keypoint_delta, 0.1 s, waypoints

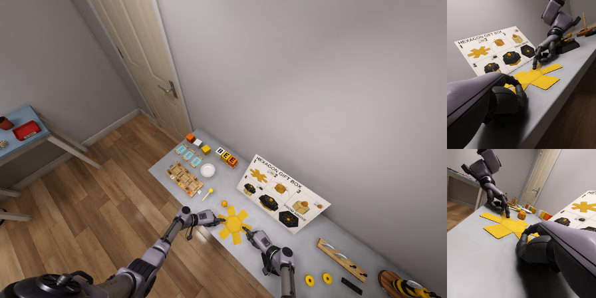R 154 1013 13, -38 91 18, -42 -34 84, 0, tips 32 78 94, 27 113 120, 5 40 64, -11 38 59, -27 36 55. L -53 1012 89, 41 91 -11, -87 34 -36, 0, tips 33 -78 95, 27 -112 121, 5 -40 64, -11 -37 59, -27 -36 55. Base. Camera 996, 0 85 52, 100 0 0

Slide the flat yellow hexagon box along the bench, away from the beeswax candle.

R489500487500500498500500498t501500500i499494502m500500501r500499500l500500500 L490500487498500498498500498t500500500i499507502m500500500r500500500l500500500 B500500501
